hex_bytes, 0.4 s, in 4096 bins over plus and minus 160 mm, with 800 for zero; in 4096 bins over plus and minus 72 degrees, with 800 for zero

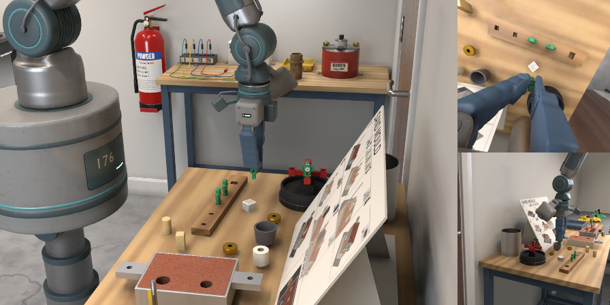R 41 474 1093, -1 100 0, 28 0 96, 8. Camera 582, -1 38 92, 100 3 0

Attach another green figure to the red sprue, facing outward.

6389AD77F8057FEC81EF8
